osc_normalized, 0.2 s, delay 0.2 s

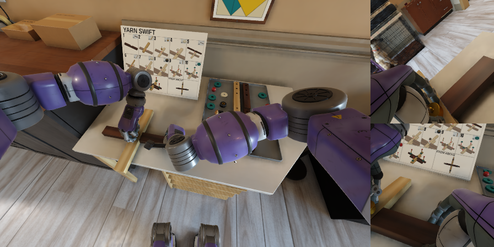R 436 89 23, 8 41 -91, 98 -18 0, 35, tips 14 23 124, 21 72 126, 4 73 125, -13 68 121. L 459 220 39, 0 -1 -100, 93 -36 0, 23, tips 19 -27 124, 24 -64 125, 4 -66 125, -10 -43 56. Base. Head 2 54. Camera 185 2 500, 58 2 -81, 3 -100 0

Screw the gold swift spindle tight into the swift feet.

[0.000, 0.000, 0.000, 0.000, 0.000, 0.000, 0.58, 0.000, 0.000, 0.000, 0.000, 0.000, 0.000, 0.000, 0.000, 0.000, 0.000, 0.000, 0.000, -0.002, 0.001, -0.003, 0.000, 0.000, 0.000, 0.28, -0.002, 0.046, 0.002, -0.006, -0.036, 0.002, 0.000, -0.038, 0.000, 0.000, 0.001, 0.009, 0.000, 0.000, 0.000, 0.000, 0.000]
